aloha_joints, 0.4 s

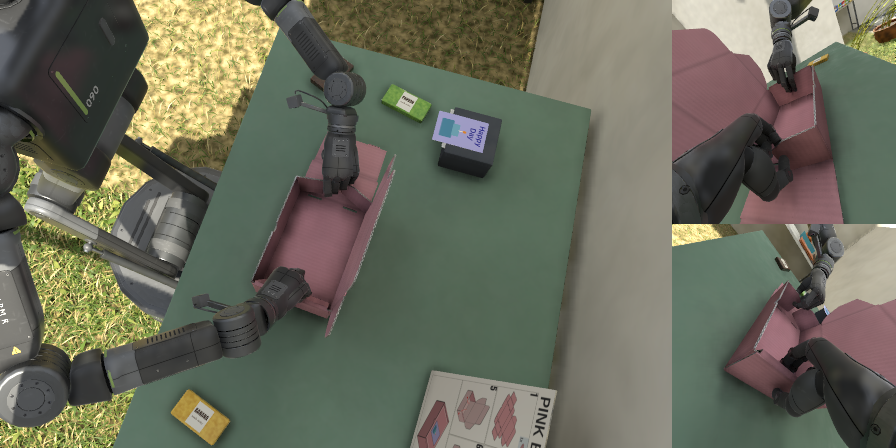R joints 31 50 -55 96 85 -44 -65, 424 -180 49, 24 6 -97, 12 99 10, 18, tips 15 28 123, 23 61 124, 6 62 123, -10 42 60, -22 40 55. L joints 32 35 -54 84 95 -45 -57, 425 65 39, -1 -33 -95, -30 90 -31, 0, tips 17 -37 106, 19 -51 108, 6 -45 63, -10 -43 56, -22 -42 50. Torso joints 378. Base. Camera 544 -383 1153, -7 32 -94, 96 29 3
[0.555, 0.606, -0.940, 1.468, 1.650, -0.788, -0.989, 0.00, 0.017, -0.037, 0.106, 0.019, -0.051, 0.108, 0.006, -0.045, 0.063, -0.010, -0.043, 0.056, -0.022, -0.042, 0.050, 0.549, 0.879, -0.959, 1.674, 1.488, -0.760, -1.132, 0.19, 0.015, 0.028, 0.123, 0.023, 0.061, 0.124, 0.006, 0.062, 0.123, -0.010, 0.042, 0.060, -0.022, 0.040, 0.055, 0.378, 0.000, 0.000, 0.000]

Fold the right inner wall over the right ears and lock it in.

[0.556, 0.588, -0.946, 1.435, 1.662, -0.805, -1.001, 0.00, 0.021, -0.056, 0.094, 0.024, -0.034, 0.095, 0.006, -0.045, 0.063, -0.010, -0.043, 0.056, -0.022, -0.041, 0.051, 0.577, 0.857, -0.965, 1.637, 1.515, -0.813, -1.123, 0.00, 0.017, 0.043, 0.119, 0.022, 0.055, 0.123, 0.006, 0.057, 0.122, -0.010, 0.043, 0.057, -0.021, 0.041, 0.053, 0.378, 0.000, 0.000, 0.000]
